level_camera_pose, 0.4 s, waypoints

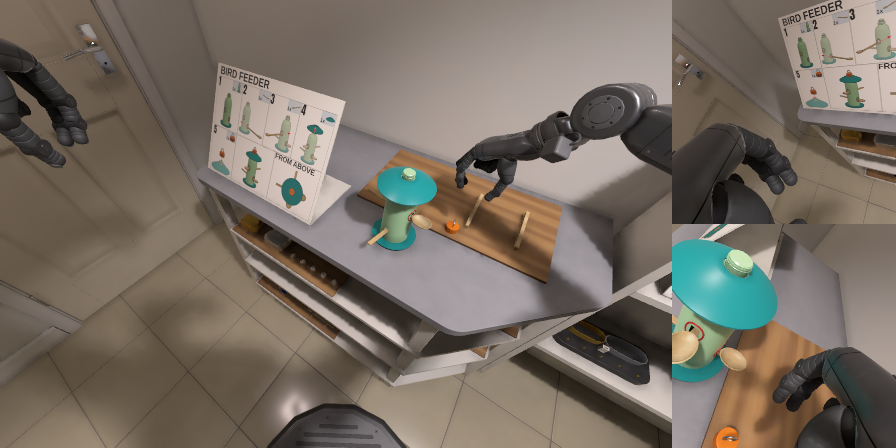R 293 360 414, 0 100 0, -66 0 75, 44, tips 15 17 124, 24 75 125, 6 76 125, -10 40 66, -21 39 59. L -318 162 265, 0 100 0, 22 0 -97, 28, tips 15 -25 125, 23 -68 125, 7 -69 126, -10 -40 66, -21 -39 60. Base. Camera 506, 0 75 66, 100 0 0
R573590354500600500434500575044t500500500i500500500m500500500r500500500l500500500 L420541316500600500522500403028t500500500i500500500m500500500r500500500l500500500 B500500500

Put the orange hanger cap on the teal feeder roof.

R571609354500600500430500572044t499500500i500501500m500501500r500500501l500500501 Lr500500499
